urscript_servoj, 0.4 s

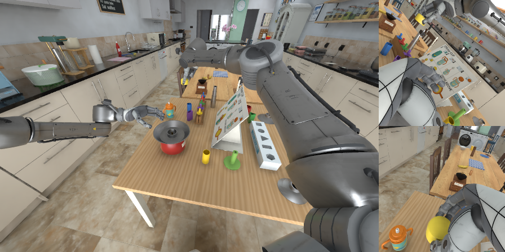R joints 103 41 -104 52 93 -48 76, 927 -228 1088, 18 32 -93, 87 -50 -1, 39, tips 14 22 134, 26 77 135, 7 78 135, -11 46 60. L joints 88 45 -112 77 29 54 136, 645 -11 1014, -68 -69 -25, -71 70 -1, 72, tips 11 -7 134, 25 -95 136, 7 -94 135, -11 -95 131. Torso joints 647. Base. Head -17 38. Camera 140 -24 1358, 75 -23 -62, -28 -96 0
servoj([1.8062, 0.7098, -1.8139, 0.9150, 1.6263, -0.8459, 1.3255]) # right
rq_move(158) # right
set_thumb([0.014, 0.022, 0.134]) # right
set_index([0.026, 0.077, 0.135]) # right
set_middle([0.007, 0.078, 0.135]) # right
set_ring([-0.011, 0.046, 0.060]) # right
servoj([1.5432, 0.7910, -1.9494, 1.3519, 0.5007, 0.9459, 2.3723]) # left
rq_move(78) # left
set_thumb([0.011, -0.007, 0.134]) # left
set_index([0.025, -0.095, 0.136]) # left
set_middle([0.007, -0.094, 0.135]) # left
set_ring([-0.011, -0.095, 0.131]) # left
set_torso([0.647])
set_base([0.000, 0.000, 0.0000])
set_head([-0.2889, 0.6631])

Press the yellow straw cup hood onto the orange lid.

servoj([1.8069, 0.7135, -1.8143, 0.9203, 1.6255, -0.8447, 1.3276]) # right
rq_move(194) # right
set_thumb([0.016, 0.053, 0.125]) # right
set_index([0.024, 0.061, 0.131]) # right
set_middle([0.007, 0.062, 0.130]) # right
servoj([1.5441, 0.7914, -1.9489, 1.3549, 0.5005, 0.9430, 2.3722]) # left
set_thumb([0.011, -0.006, 0.134]) # left
set_middle([0.007, -0.095, 0.136]) # left
set_base([0.054, 0.076, -0.0329])
set_head([-0.2866, 0.6641])
